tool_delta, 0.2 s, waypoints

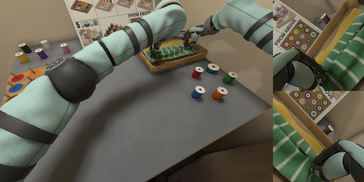R 253 281 487, -2 100 6, -34 -7 94, 0, tips 14 37 103, 18 49 106, 5 48 105. L 81 280 435, -2 100 7, 17 7 -98, 0, tips 13 -39 102, 18 -48 106, 3 -44 103. Base. Head 0 28. Camera 314, 0 80 60, 100 0 0

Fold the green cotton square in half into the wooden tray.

R500500500t500500498i500496497m498504499 L500500500t501501498i499502497m501493501 B500500500
